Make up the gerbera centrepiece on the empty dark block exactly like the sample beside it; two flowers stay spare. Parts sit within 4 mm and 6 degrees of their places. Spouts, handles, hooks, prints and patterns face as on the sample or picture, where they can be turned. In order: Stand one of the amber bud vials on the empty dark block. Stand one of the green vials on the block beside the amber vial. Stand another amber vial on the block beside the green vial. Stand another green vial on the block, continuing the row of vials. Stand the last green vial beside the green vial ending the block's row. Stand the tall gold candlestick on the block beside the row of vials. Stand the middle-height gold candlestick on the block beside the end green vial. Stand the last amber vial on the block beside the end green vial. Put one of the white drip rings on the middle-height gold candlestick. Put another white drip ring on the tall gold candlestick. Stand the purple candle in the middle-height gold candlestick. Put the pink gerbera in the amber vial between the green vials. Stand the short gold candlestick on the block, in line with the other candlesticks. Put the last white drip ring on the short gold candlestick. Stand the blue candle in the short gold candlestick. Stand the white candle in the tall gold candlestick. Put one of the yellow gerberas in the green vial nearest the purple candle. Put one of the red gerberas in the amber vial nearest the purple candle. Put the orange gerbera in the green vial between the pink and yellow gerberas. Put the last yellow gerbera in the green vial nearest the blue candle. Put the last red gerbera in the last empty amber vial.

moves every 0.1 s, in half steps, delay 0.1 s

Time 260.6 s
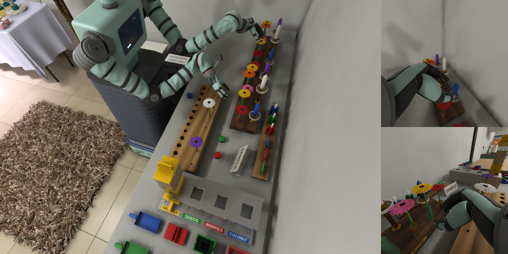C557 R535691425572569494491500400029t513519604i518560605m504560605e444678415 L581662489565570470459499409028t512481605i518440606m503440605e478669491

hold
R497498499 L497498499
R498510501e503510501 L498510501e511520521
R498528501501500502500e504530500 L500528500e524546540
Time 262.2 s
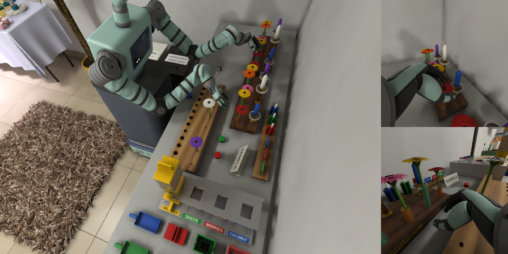C557 R535708425572569494491501400029t513519604i518560605m504560605e446701415 L581679489565570471459500409028t512481605i518440606m503440605e492694512

R500484496500498500500
R499462492500494500500
R499442478500484500500
R502430464500474500500e509486441
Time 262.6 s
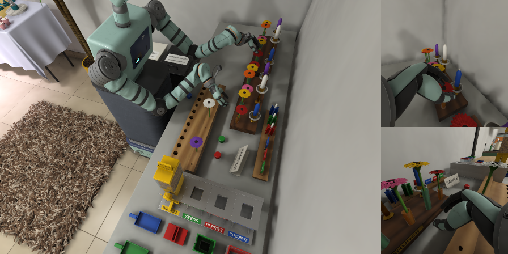C557 R536703424572570497495501400029t513519604i518560605m504560605e446700412 L581679489565570471459499409028t512481605i518440606m503440605e492694512

R504434455499468498500
R503444453499466498500
R503452453500466500500
R504456455500464500500
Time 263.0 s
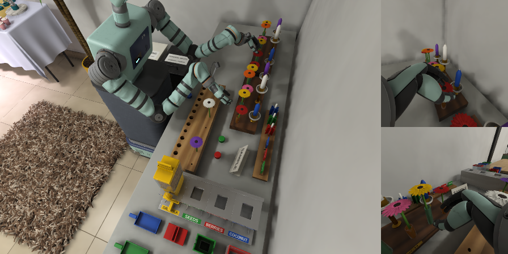C557 R537690415571569514519500402029t513519604i518560605m504560605e446697396 L581679489565570471459500409028t512481605i518440606m503440605e492694512

R504462455500464500500e490466411
R505466452500464500500
R505468452500466500500
R504470455500466500500
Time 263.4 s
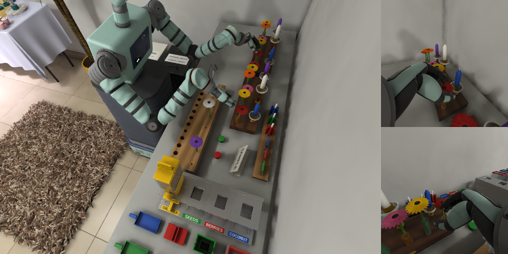C557 R538682404563570534548500412029t513518604i518560605m504560605e443689378 L581679489565570471459500409028t512481605i518440606m503440605e492694512

R506476454500464500500
R506482454500464500500
R504494455500466500500
R505506456500466500500
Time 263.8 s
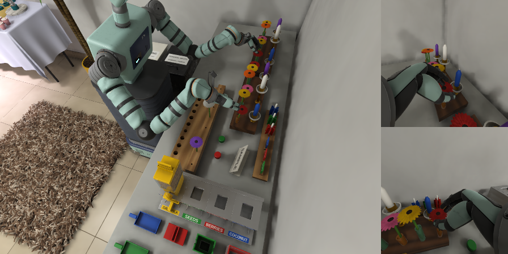C557 R540678395553570548567500426029t513518604i518560605m504560605e438682365 L581679489565570471459500409028t512481605i518440606m503440605e492694512

R506528463502470499500
R504550470501478497500
R507560491499486498500
R513558514
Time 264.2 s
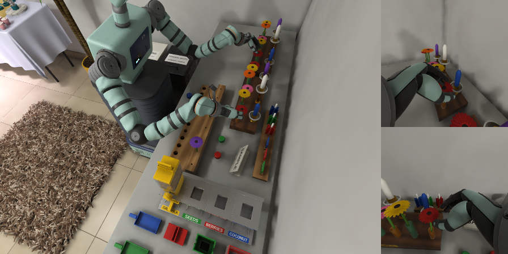C557 R541687388543569558581500441029t513518604i518560605m504560605e434682363 L581679489565570471459500409028t512481605i518440606m503440605e492694512

R515546524
R513530525
R507514517
R502502506500500500500
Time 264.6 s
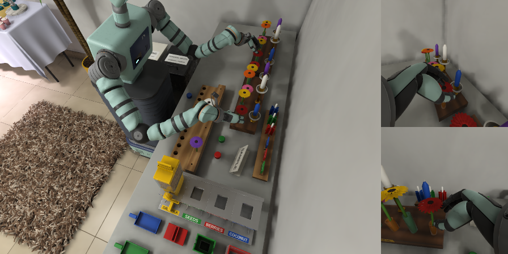C557 R544696392542569558581500442029t513518604i518560605m504560605e435686367 L581679489565570471459500409028t512481605i518440606m503440605e492694512

hold
hold
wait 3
R499496503
hold
